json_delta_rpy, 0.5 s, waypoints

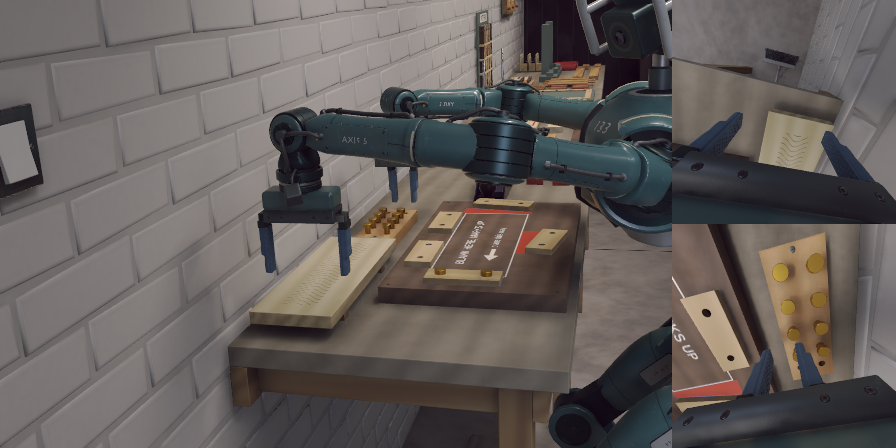R 534 -193 85, 0 -8 -100, 100 -1 0, 32. L 546 407 126, 0 -1 -100, 100 0 0, 110. Base. Camera 114 1540 523, 31 -91 -27, -95 -30 -6

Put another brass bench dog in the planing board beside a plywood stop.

{"right": {"position": {"x": 18.9, "y": -31.3, "z": -32.4}, "rotation": {"roll": -1.3, "pitch": -0.1, "yaw": 0.0}}, "base": {"forward": 0.0, "left": -0.2, "turn_left": 0.0}}
